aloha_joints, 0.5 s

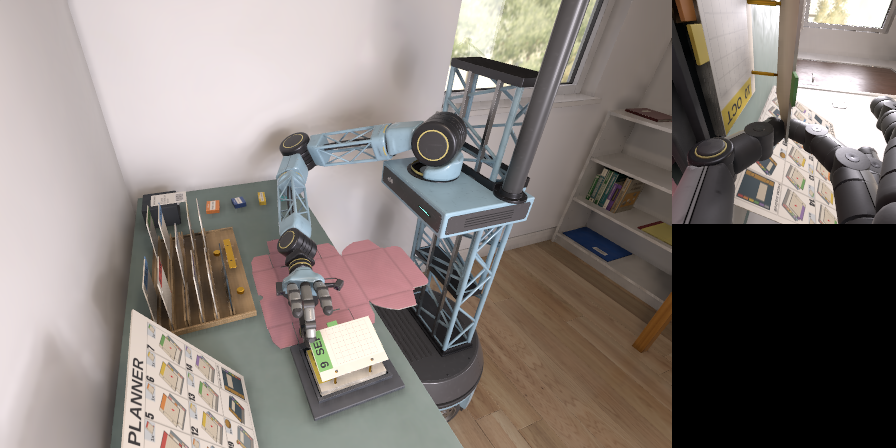R joints 50 105 69 124 17 3 -133, 576 364 86, 17 98 -11, -1 12 99, 0, tips 0 -10 175, 30 94 176, 0 9 178, -30 96 176. Torso joints 504. Base. Camera 728 865 717, -31 -78 -55, -94 35 3
[0.878, 1.829, 1.206, 2.163, 0.299, 0.045, -2.330, 0.00, 0.000, -0.010, 0.175, 0.030, 0.094, 0.176, 0.000, 0.009, 0.178, -0.030, 0.096, 0.176, 0.504, 0.000, 0.000, 0.000]

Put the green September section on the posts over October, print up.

[0.863, 1.806, 1.191, 2.160, 0.287, 0.022, -2.321, 0.00, 0.000, 0.009, 0.165, 0.030, 0.094, 0.176, 0.000, -0.020, 0.161, -0.030, 0.095, 0.176, 0.504, 0.000, 0.000, 0.000]
